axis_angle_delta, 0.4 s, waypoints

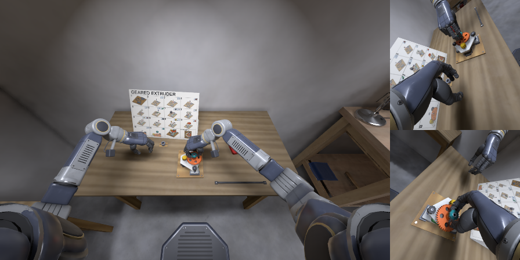R 468 4 101, 0 0 -100, 6 100 0, 22, tips 14 28 124, 24 64 125, 6 66 125, -10 40 61, -21 40 56. L 477 259 128, 0 0 -100, -35 94 0, 39, tips 15 -20 124, 24 -74 125, 6 -73 125, -10 -40 66, -22 -39 60. Base. Head 0 50. Camera 111 0 733, 64 0 -77, 0 -100 0

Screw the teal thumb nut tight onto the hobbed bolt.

right position: 0.2 0.0 0.1; rotation: 0.00 0.00 -1.00 45.9; gripper: 0.7; thumb: 0.3 1.2 -0.3; index: -0.1 -0.5 -0.2; middle: -0.1 -0.6 -0.2; ring: 0.0 0.1 -0.5; little: 0.0 0.1 -0.3
left position: 0.0 0.0 0.0; gripper: 3.9; thumb: 0.0 0.0 -0.1; middle: 0.0 0.0 0.0; ring: 0.0 0.0 0.0; little: 0.1 0.0 -0.1
base: 0.0 0.0 0.0
